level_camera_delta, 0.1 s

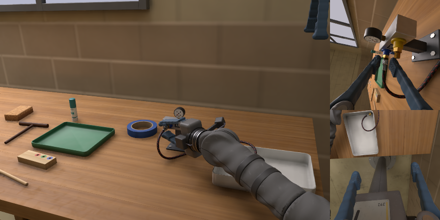R 392 110 827, 0 100 0, 26 0 97, 124. L -11 400 874, -54 16 82, 18 98 -8, 22. Camera 485, -1 36 93, 100 3 0

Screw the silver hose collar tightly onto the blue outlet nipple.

L499499500485500463500
